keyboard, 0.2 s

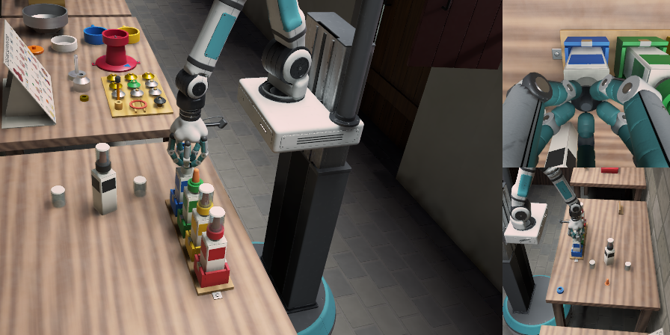R -86 903 1323, 0 100 0, -57 0 -82, 24, tips 0 -21 147, 19 -6 147, 11 15 147, -11 15 147, -19 -6 147. Base. Camera 1093, 6 56 82, 99 -11 0

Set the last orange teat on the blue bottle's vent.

> a2 r13 q1 z23 thumb 0 -8 0 index 7 -2 0 middle 3 4 1 ring -2 4 1 little -4 -1 1
